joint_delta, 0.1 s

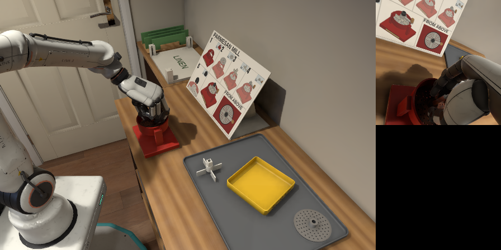R joints -67 -4 124 -61 66 76, 349 368 113, 0 -1 -100, 100 -8 0, 24, tips 22 44 176, 34 89 178, 9 89 177, -14 57 94, -30 55 84. Torso joints 395. Camera 528 -448 786, -4 75 -66, 100 2 -4

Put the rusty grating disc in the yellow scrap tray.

R500506508497487516501m500500500r500500500l501500500
